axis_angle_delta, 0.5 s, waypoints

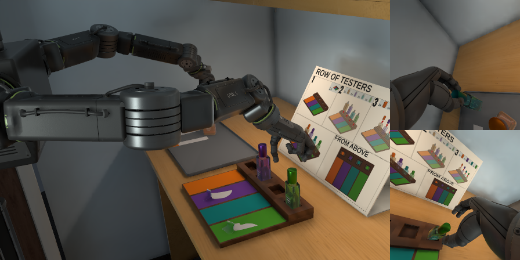R 674 -127 162, 2 7 -100, 97 -23 0, 51, tips 12 8 105, 20 71 106, 5 71 105, -8 34 56, -18 33 50. L 621 511 137, 0 0 -100, -68 -73 0, 15, tips 13 -24 104, 20 -50 105, 6 -53 106, -8 -35 48, -18 -35 43. Base. Camera 344 -901 604, 13 91 -39, 97 -19 -12

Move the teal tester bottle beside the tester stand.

right position: -5.8 6.8 -0.4; rotation: 0.95 -0.04 0.31 21.0; gripper: 5.5; thumb: 0.0 -0.3 0.0; index: 0.0 0.2 0.0; middle: 0.0 0.2 0.0; ring: 0.0 0.0 -0.1; little: 0.0 0.0 0.0
left position: -0.5 -1.2 10.0; rotation: 0.05 -0.01 -1.00 3.6; gripper: 0.0; thumb: 0.0 -1.3 -0.4; index: -0.1 0.4 -0.1; middle: -0.1 1.0 -0.4; ring: 0.0 -0.1 0.0; little: 0.1 0.1 0.1
base: 0.0 0.0 0.0
